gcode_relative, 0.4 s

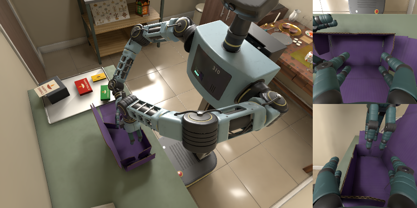R 414 -124 877, 7 98 -17, 99 -5 12, 112, tips 18 -66 131, 19 66 131, -19 66 131, -19 -66 131. L 442 -33 920, -1 2 -100, 0 100 2, 71, tips 18 45 132, 19 -42 132, -19 -42 132, -19 42 132. Base. Camera 586 358 1723, -33 -49 -81, -88 48 7

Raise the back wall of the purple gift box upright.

T2 G91 G1 X-0.2 Y-0.4 Z-74.0 A-0.1 B0.0 C0.2 S103.2
T2 M100 (thumb) 0.0 1.8 -0.3
T2 M100 (index) 0.0 -2.0 0.3
T2 M100 (middle) 0.0 -2.0 0.3
T2 M100 (ring) 0.0 1.4 -0.6
